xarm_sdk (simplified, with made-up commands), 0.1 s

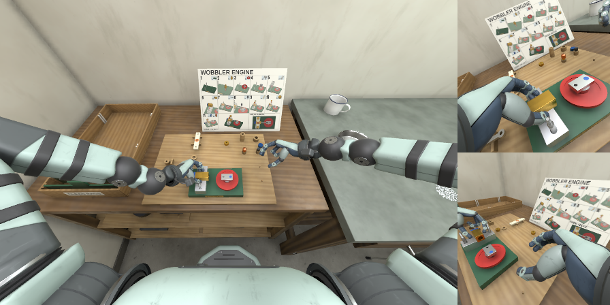R 444 -139 140, -26 67 -70, 94 35 0, 44, tips 12 11 104, 20 68 105, 5 68 105, -8 34 55. L 409 108 82, 1 -47 -88, -100 0 -1, 34, tips 13 -16 105, 20 -63 105, 6 -63 106, -8 -34 55. Base. Head 0 53. Camera 128 -1 596, 60 0 -80, 0 -100 0
right.set_servo_cartesian([444.4, -138.8, 140.1, -179.8, -45.7, 110.6])
right.set_gripper_position(467)
right.move_thumb(12.3, 10.8, 104.5)
right.move_index(19.8, 67.7, 105.3)
right.move_middle(5.3, 67.8, 105.4)
right.move_ring(-8.2, 33.8, 55.3)
left.set_servo_cartesian([409.5, 108.3, 81.7, -179.4, -27.9, -90.3])
left.set_gripper_position(358)
left.move_thumb(13.0, -16.1, 104.6)
left.move_index(19.9, -62.7, 105.3)
left.move_middle(5.7, -62.7, 105.5)
left.move_ring(-8.4, -33.7, 55.4)
base.move(0.0, 0.0, 0.0)
head.move(-0.1, 52.7)

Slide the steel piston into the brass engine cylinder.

right.set_servo_cartesian([444.5, -138.9, 140.0, -179.8, -45.7, 110.6])
right.set_gripper_position(463)
right.move_thumb(12.5, 10.3, 104.5)
right.move_index(20.2, 67.5, 105.3)
right.move_middle(5.2, 68.6, 105.4)
right.move_ring(-8.2, 33.6, 55.0)
left.set_servo_cartesian([409.6, 110.8, 87.6, -179.4, -27.9, -90.3])
left.set_gripper_position(347)
left.move_thumb(13.0, -17.3, 104.6)
left.move_index(20.0, -61.6, 105.3)
left.move_middle(5.7, -61.8, 105.5)
left.move_ring(-8.4, -33.8, 55.1)
